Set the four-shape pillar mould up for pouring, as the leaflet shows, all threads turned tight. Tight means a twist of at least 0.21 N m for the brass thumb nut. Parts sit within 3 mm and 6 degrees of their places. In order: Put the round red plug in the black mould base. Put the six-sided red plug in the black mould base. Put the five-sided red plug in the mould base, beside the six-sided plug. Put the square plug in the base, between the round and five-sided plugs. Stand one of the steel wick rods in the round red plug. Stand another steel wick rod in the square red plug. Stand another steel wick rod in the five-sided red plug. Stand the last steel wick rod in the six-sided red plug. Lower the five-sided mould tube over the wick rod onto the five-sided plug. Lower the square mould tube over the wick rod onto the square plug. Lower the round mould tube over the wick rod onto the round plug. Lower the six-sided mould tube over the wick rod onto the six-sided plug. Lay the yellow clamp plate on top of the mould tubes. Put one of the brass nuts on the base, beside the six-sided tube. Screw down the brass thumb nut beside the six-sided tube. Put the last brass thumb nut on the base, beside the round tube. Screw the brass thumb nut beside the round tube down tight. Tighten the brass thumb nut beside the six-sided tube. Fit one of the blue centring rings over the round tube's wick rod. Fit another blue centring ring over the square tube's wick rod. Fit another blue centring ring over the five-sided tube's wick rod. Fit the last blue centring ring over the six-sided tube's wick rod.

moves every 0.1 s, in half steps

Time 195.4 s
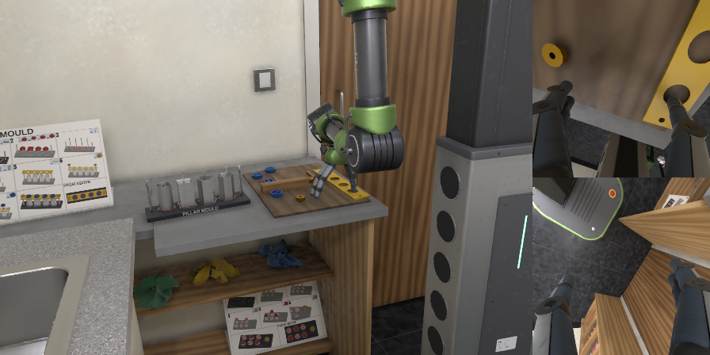C519 R636618526480595523427469561126t500425646i512574647m488574647e696545465 L543621559487599494589514544126t500575646i512426646m488426647e550562468

L530500426
L530502424
L528506426
L528510426
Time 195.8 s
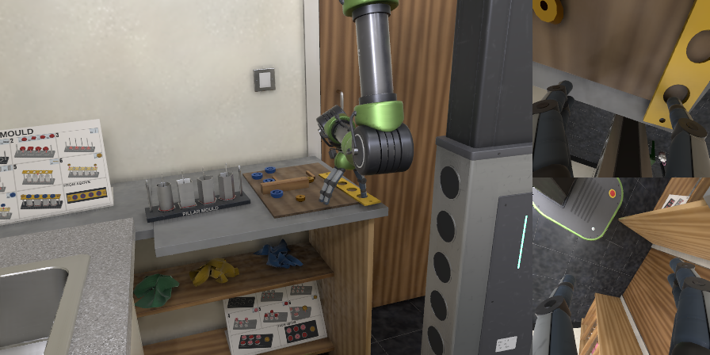C519 R636618526479595523427469561126t500425646i512574647m488574647e696545465 L549621545488599494589514544126t500575646i512426646m488426647e550558455

L528512428
L530512428
L528506430
L526504432
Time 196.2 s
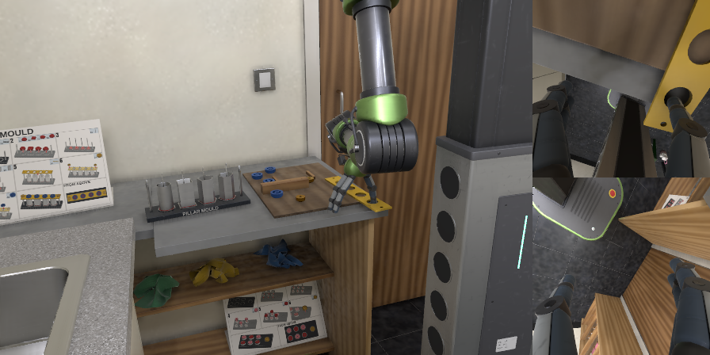C519 R636618526479595523427469561126t500425646i512574647m488574647e696545465 L554623534487599494589514544126t500575645i512426646m488426647e548554444

L523500442
L518500455
L510500473
hold
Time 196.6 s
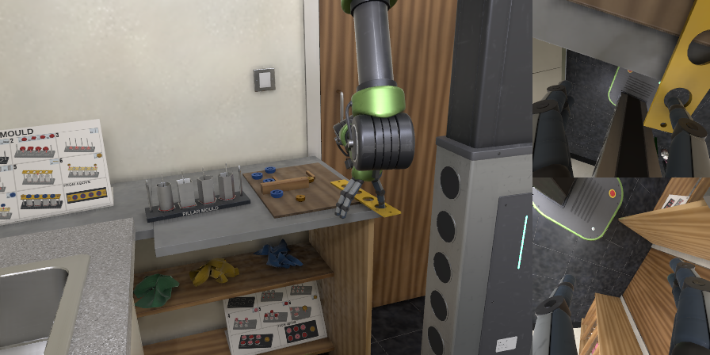C519 R636618526479595523427469561126t500425646i512574647m488574647e696545465 L557623525487599494589514544126t500575646i512426646m488426647e544549436

hold
hold
hold
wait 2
L502502500
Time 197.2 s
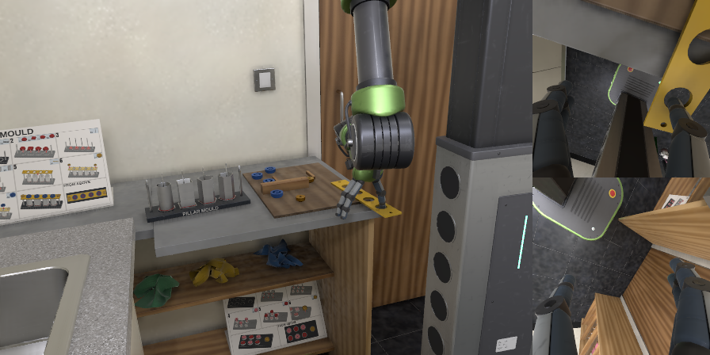C519 R636618526479595523427469561126t500425646i512574647m488574647e696545465 L557623525488599494589514544126t500575646i512426646m488426647e544549436

hold
hold
hold
L498496506t500496500i500505500m500504500
L495490510t500488500i500512500m500512500
